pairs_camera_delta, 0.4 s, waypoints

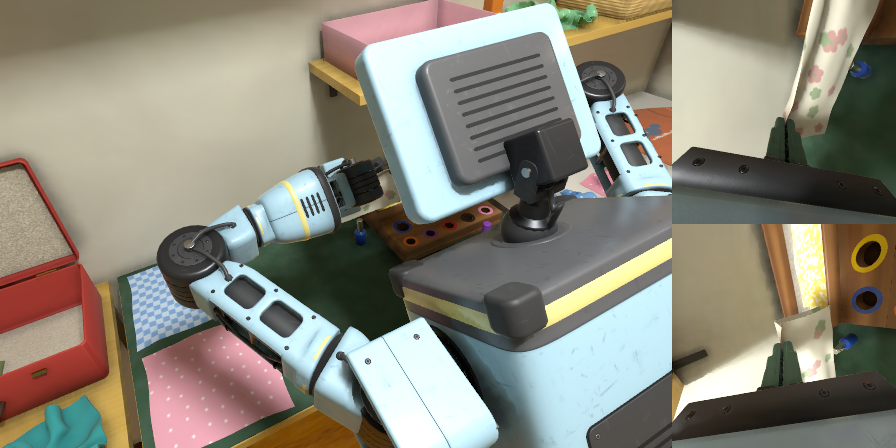R 137 -131 1019, -33 0 94, 31 95 11, 2. L -27 -71 961, -33 0 94, 32 94 11, 2. Base. Camera 762, -7 -78 -63

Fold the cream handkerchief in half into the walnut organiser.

R: position x=+0 y=+0 z=+0 rotation rx=+0.1 ry=+0.0 rz=+0.0 grip=-2 | L: position x=+0 y=+0 z=+0 grip=-2 | base forward=+0 left=-68 turn_left=+0.1
